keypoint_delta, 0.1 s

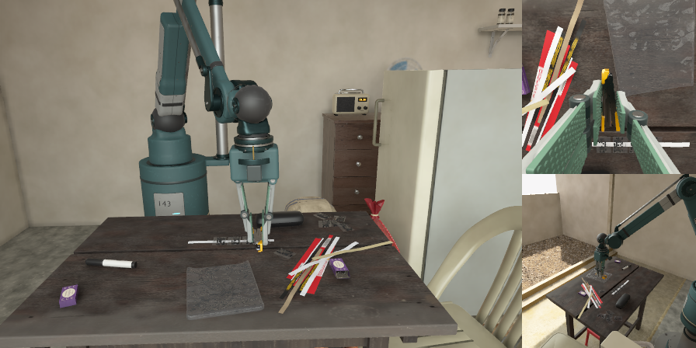R -15 371 817, 2 100 0, -100 2 1, 22. Camera 474, 0 27 96, 100 2 0

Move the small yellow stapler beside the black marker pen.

R449501492493501499502499499
